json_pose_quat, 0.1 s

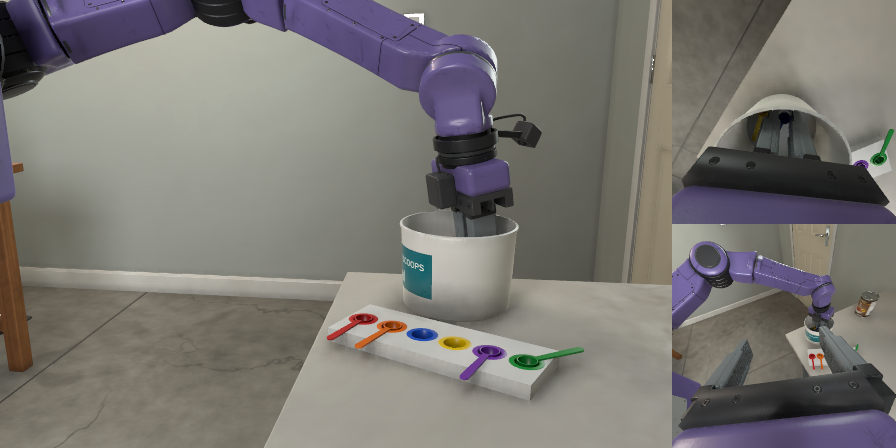R 377 -14 343, 40 84 -38, 91 -42 2, 94. L 653 199 44, 15 6 -99, 35 -94 0, 17. Camera 543 -497 262, -8 97 -24, 100 8 -1
{"right": {"position": [0.377, -0.014, 0.343], "rotation": [0.293, -0.696, -0.451, -0.475], "gripper": 0.094}, "left": {"position": [0.653, 0.199, 0.044], "rotation": [0.017, -0.980, -0.179, -0.081], "gripper": 0.017}}

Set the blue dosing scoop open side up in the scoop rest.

{"right": {"position": [0.376, -0.014, 0.343]}, "left": {"position": [0.645, 0.184, 0.097], "rotation": [0.014, -0.971, -0.226, -0.072], "gripper": 0.014}}
